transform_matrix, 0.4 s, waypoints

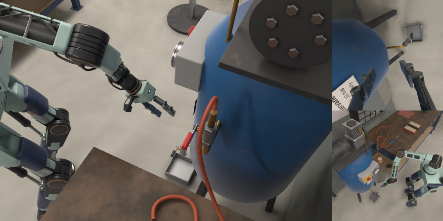R 582 -7 591, 59 -14 -80, -65 50 -57, 66. Camera 415 -769 1628, 14 59 -80, 98 -20 2
matrix: -0.476 -0.654 0.587 0.582 -0.857 0.495 -0.143 -0.007 -0.197 -0.571 -0.797 0.591; gripper: 0.066

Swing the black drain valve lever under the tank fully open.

matrix: -0.476 -0.654 0.588 0.582 -0.857 0.495 -0.143 -0.008 -0.197 -0.572 -0.796 0.489
